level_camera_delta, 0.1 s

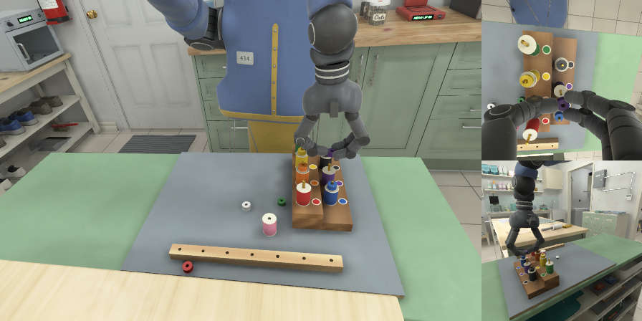R 169 383 499, 9 100 -1, 98 -9 -15, 7, tips 0 -17 157, 15 13 160, -15 13 160. Camera 509, -5 61 79, 100 9 0

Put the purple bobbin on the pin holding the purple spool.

R500513503500500500493t500505497i500494497m500494497
